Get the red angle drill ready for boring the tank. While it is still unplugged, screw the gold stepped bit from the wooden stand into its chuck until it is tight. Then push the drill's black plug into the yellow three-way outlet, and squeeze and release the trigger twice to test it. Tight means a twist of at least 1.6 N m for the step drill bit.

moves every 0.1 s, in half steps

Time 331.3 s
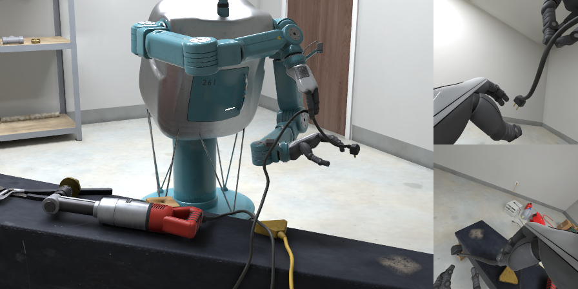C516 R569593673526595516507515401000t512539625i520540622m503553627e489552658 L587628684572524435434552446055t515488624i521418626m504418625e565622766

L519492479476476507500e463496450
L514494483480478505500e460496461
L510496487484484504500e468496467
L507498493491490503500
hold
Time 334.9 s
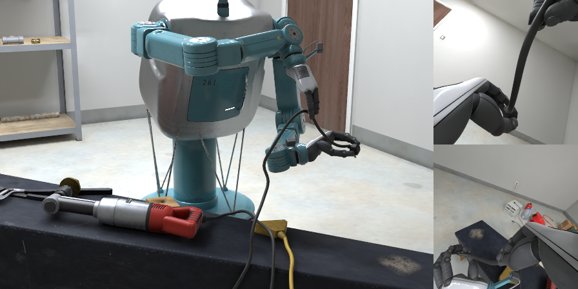C516 R569593673526595516507515401000t512539625i520540622m503553627e489552658 L599621679585510448450546427022t515473624i521436625m504436625e562619753

Lt504462485i499521491m501513495
Lt504462483i499523490m501514494
Lt505460481i500525489m500515493
hold
Rt511551465i496477483m502478487 Lm501516493
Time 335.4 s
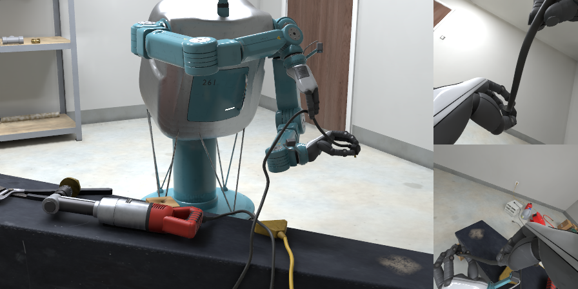C516 R569593673527595516507515401000t512539625i520540622m503553627e489552658 L599621679585510448450547427013t514468623i530445622m502433626e562619753

Rt506527487i500501499m501500496e500490500 Li490517492m502517493
Rt503488500i501532505m500522499 Lt508459477i490518491m503527488
Rt502466500i502540503m500532498 Lt509462480i491517492
Rt502459500i501531501m501530497 Lt512458476i494522488m505529486
Rt500475500i499520499m501516499 Lt506457471i497519489m508528488
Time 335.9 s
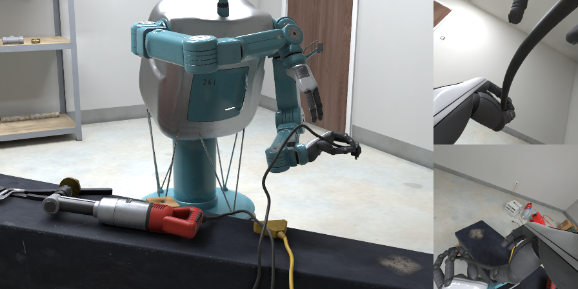C516 R569593673527595516507515401060t516509625i523580626m504587625e489550658 L599621679585510448450547427003t518460621i523452620m499431627e562619753

Rt500492499m500504500 Lt505456469i496519489m508529487
Li497520488m502531486
Rt500501500m500498500e500492500 Lt509455467i499520487m499534484
R500498500m500499500 Lt510454467
R499494499e499484499
